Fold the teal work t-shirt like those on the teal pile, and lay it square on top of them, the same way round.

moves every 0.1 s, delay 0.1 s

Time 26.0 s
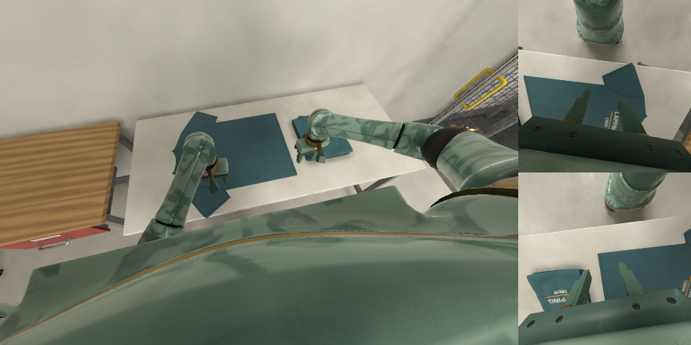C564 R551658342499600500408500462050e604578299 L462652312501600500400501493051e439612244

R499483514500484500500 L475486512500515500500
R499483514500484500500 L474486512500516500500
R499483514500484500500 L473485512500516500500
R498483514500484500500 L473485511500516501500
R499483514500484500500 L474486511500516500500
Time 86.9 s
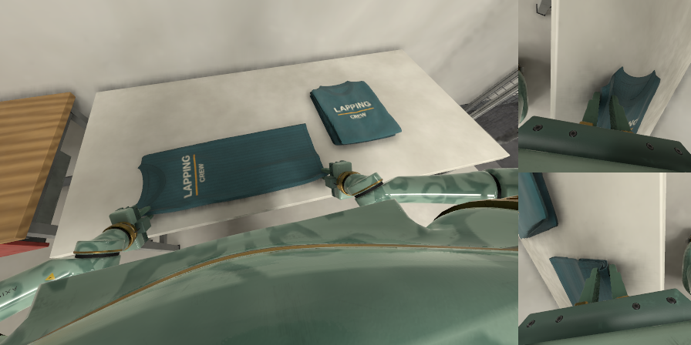C564 R563646317486579560518561423018e631566270 L411647281486579560482439577019e373567206

R502484489499500500500 L503483489499500499500
R502479488497500499500 L503479487497500499500
R502480492494500498500 L501480491494500499500
R501484499491500498500 L500484498490500498500
R500487504488500498500 L499487504487500497500
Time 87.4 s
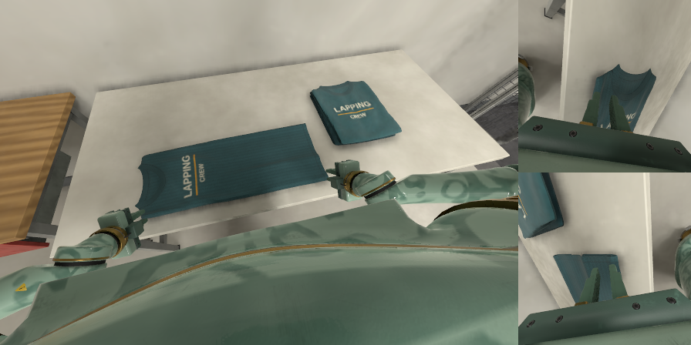C564 R564638313488583554519556419018e633558270 L412638276487583554481444581019e370558206

R499487505487500497500 L499488505487500497500
R498487504487500497500 L499487505487500497500
R498487504487500497500 L499487504487500497500
R499487504486500497500 L499487504487499497500
R499487504486500497500 L499487504487499497500
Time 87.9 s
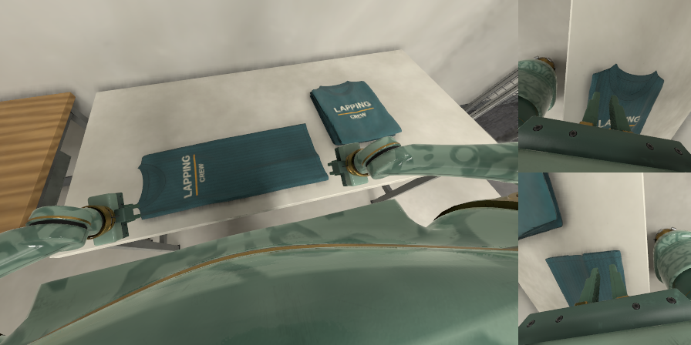C564 R563631315493594533521534409018e632556275 L412631279492594533479466592019e369557211

R499488503488500498500 L499488503488500497500
R499491502491500498500 L500491502490500497500
R500494501494500499500 L500494501494500498500
hold
hold
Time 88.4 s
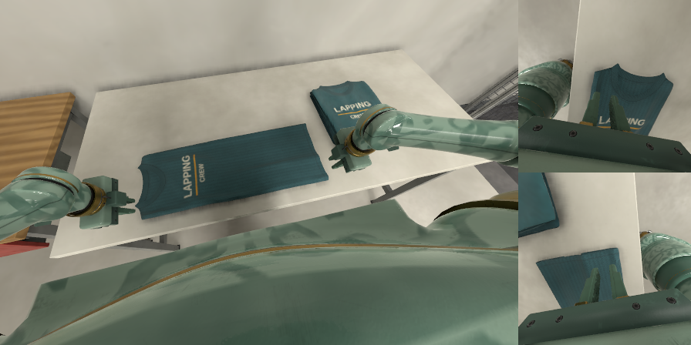C564 R563626317496598517523517404018e630557278 L411626280497599517477483596019e369559215

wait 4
R500500499
hold
hold
hold
B500498503
B500493513
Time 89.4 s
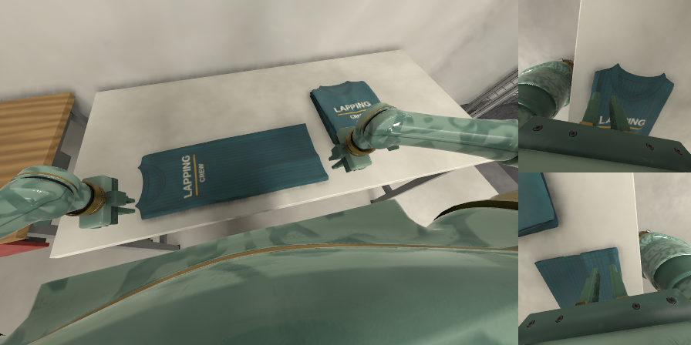C564 R563626316496599517523517404018e630557279 L411627280497599517477483596019e369559215

L501500500 B500487528
B501480543
B502474554
B502469563
B502466569
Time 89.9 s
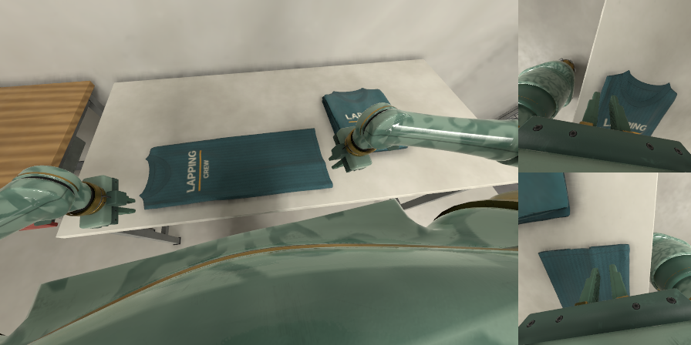C564 R563626316496598517523517404018e631557282 L412627280497599517477483596019e371559212

B502465572
B502465571
B502467568
B502471562
B501475552
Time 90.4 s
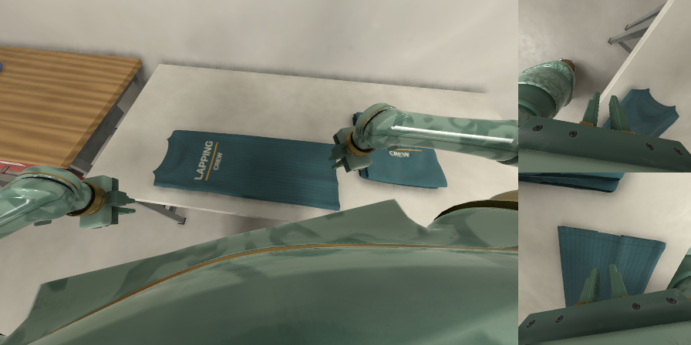C564 R563626316496599517523517404018e630557279 L411627280497599517477483596019e369559215

B500481540
B500487526
B500494511
hold
hold
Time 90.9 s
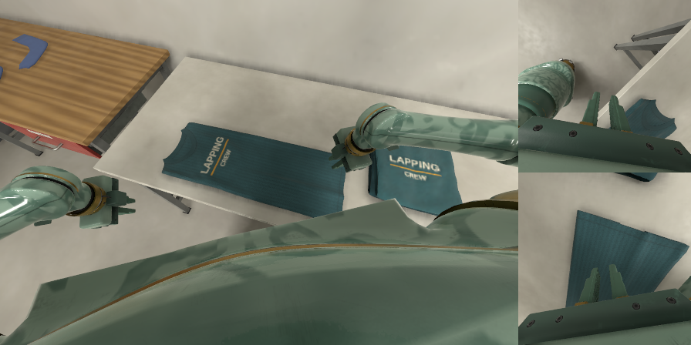C564 R563626316496599517523517404018e630557278 L411627280497599517477483596019e369559215

hold
hold
hold
hold
R497500501500498500540 L504500501500498500540
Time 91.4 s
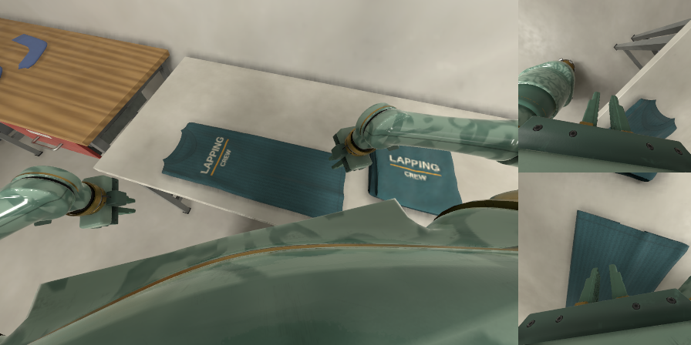C564 R563626316496599517523517404018e630557278 L411627280497599517477483596019e369559215

R493500504500496500540 L510500503500497500540
R489500506499495499537 L515500505499495499524
R486501508499493499500 L520500506499493499500
R483501510499491499500 L525501507499490499500
R480501512499489499500 L529502508499489499500
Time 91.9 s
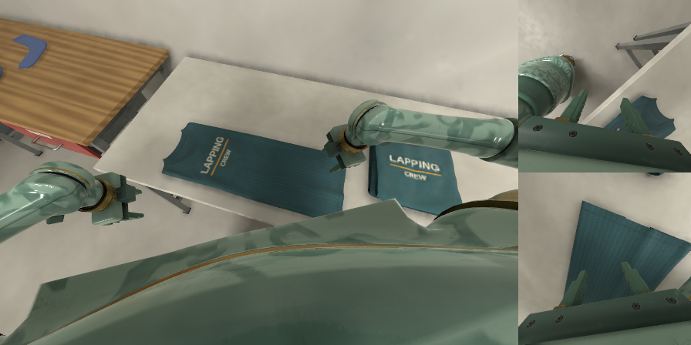C564 R558626319495599515532516407060e625563284 L419627282496599515468484593060e372568223

R479501513499489499500 L531501510499489499500
R478501513499489499500 L531501510499489499500
R478501512498488498500 L532501509498488498500
R478501512499488498500 L532501509498488498500
R479501512499489499500 L531501509499488499500
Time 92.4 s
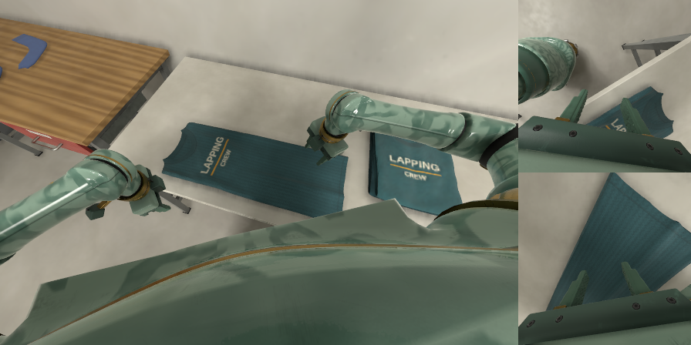C564 R546627326495599511552512415060e614570293 L436628288496599511448488585060e382579239

R479501512499489499500 L531501509499488499500
R478501513499488499500 L532501509499488498500
R478501512499488499500 L532501509499489498500
R479501512499489499500 L531501509499489498500
R479501512499489499500 L532501509498488498500e525507524
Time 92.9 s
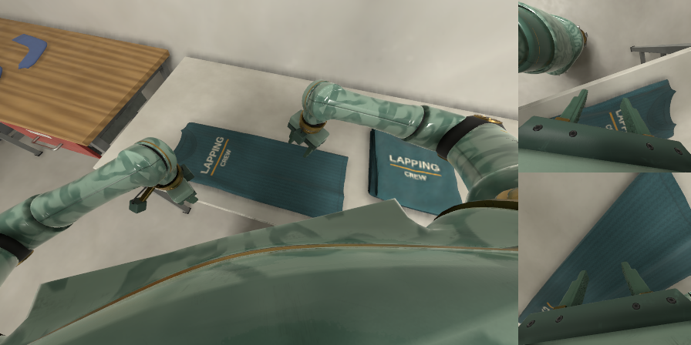C564 R533628334496600507571508430060e602574301 L455629293496600508429492570060e394584255

R479501513499488499500 L532501509498488498500e526506523
R479501513499488499500 L532501509499489499500e526504522
R478501512499489499500 L532501509499489499500e526503521
R479501512499489498500 L531501509499488498500
R479501513499489498500 L531501509499488498500
